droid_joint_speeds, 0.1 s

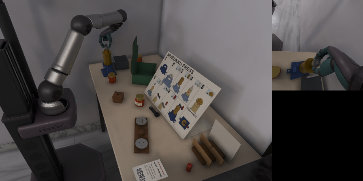R joints -31 42 12 54 28 95 -105, 423 406 212, 1 0 -100, -83 56 0, 27, tips 16 25 125, 24 67 126, 7 67 125, -10 41 66, -21 39 59. Torso joints 555. Base. Camera 213 -826 731, 27 76 -59, 94 -33 1

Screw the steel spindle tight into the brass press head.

[0.00, 0.01, 0.00, -0.01, 0.00, 0.00, 0.00, 0.81, 0.000, 0.092, -0.020, -0.009, -0.047, -0.009, 0.010, -0.039, -0.010, 0.000, -0.001, -0.011, -0.002, 0.011, -0.009, 0.000, 0.000, 0.000, 0.00]
